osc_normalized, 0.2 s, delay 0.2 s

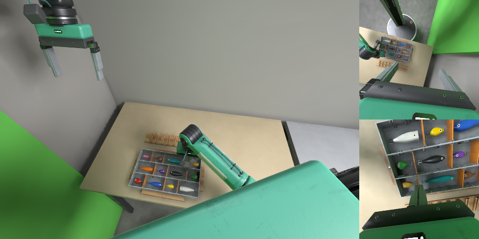R 452 -184 900, -1 0 -100, 47 88 0, 1. L 583 116 1380, -24 14 -96, 41 91 2, 110. Base. Head -19 50. Camera 128 -25 1648, 60 -21 -77, -32 -95 0

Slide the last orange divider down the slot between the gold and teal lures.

[0.002, 0.001, -0.006, 0.000, 0.000, 0.000, 1.00, 0.000, 0.000, 0.000, 0.000, 0.000, 0.000, -1.00, 0.000, 0.000, 0.000, 0.000, 0.000]
